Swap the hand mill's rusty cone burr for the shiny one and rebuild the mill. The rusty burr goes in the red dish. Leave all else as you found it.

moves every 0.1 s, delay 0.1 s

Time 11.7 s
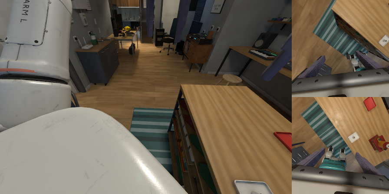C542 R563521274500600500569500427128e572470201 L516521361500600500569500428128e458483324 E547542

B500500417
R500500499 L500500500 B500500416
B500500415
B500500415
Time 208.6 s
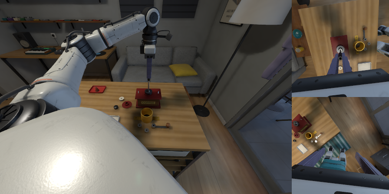C542 R563520274500600500569500427128e572470201 L504575375500600500499500400014e439529345 E547542

L500524500
L500524500
L500524500
L500522500
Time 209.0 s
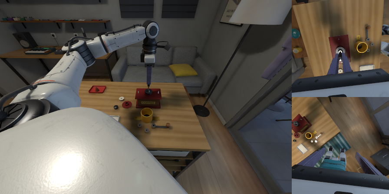C542 R563520274500600500569500427128e572470201 L504586375500600500499500400014e438532345 E547542

L500518500500500500516
L500510500
hold
hold
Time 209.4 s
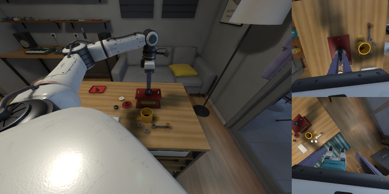C542 R563520274500600500569500427128e572470201 L505590376500600500499500400014e437534345 E547542

hold
hold
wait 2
L500491500
L500482500
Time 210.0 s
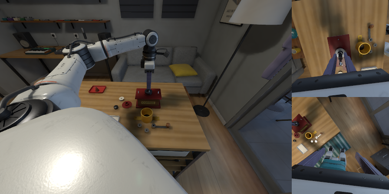C542 R563520274500600500569500427128e572470201 L504590375500600500499500400030e437534345 E547542

L500473500e503490500
L500467500e505487500
L500464500e506488500
L500465498500500500526e504488499
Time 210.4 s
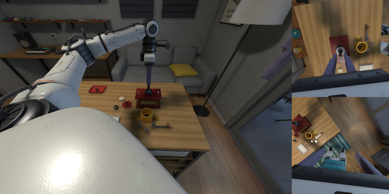C542 R563520274500600500569500427128e572470201 L504578375500600500499500400030e439529345 E547542

L499470487
L497479474500500500540
L496499464500500500540
L496520459500500500540
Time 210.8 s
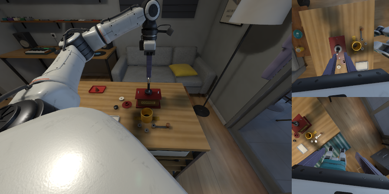C542 R563520274500600500569500427128e572470201 L504567368501600501499501400053e436527344 E547542

L497536462499500500520
L498544469
L498548472
L498549473
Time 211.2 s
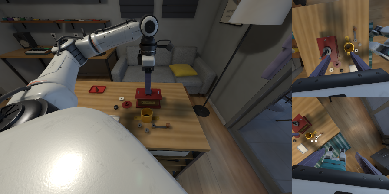C542 R563520274500600500569500427128e572470201 L503583352500600501499501400084e429533342 E547542

L497548474
L498544477e495507497
L499536485500500500500
L499525493
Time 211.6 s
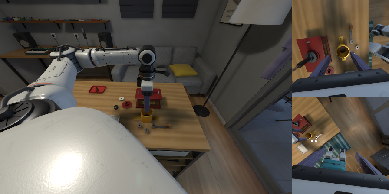C542 R563520274500600500569500427128e572470201 L502603342500600500499500400084e427537341 E547542

L499514497
L500505499
hold
hold
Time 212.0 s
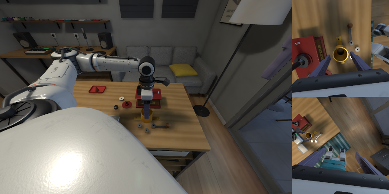C542 R563520274500600500569500427128e572470201 L502608340500600500499500400084e427538341 E547542

hold
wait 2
L500510500
L500520500
L500523500
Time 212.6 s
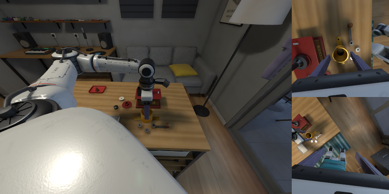C542 R563520274500600500569500427128e572470201 L502612340500600500499500400084e427539341 E547542

L500520500
L501512500
hold
hold
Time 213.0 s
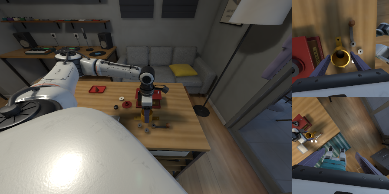C542 R563520274500600500569500427128e572470201 L502618340500600500499500400084e428540341 E547542

L500500500500500500460
L500500500500500500460
L500500500500500500460
hold
L500500500500500500460
L500500500500500500490
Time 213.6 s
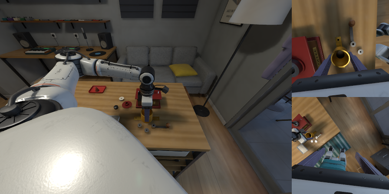C542 R563520274500600500569500427128e572470201 L502618340500600500499500400070e428540341 E547542

L500500500500500500490
L500500500500500500490
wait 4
L500490500
L500479500
L500468500
L500462501
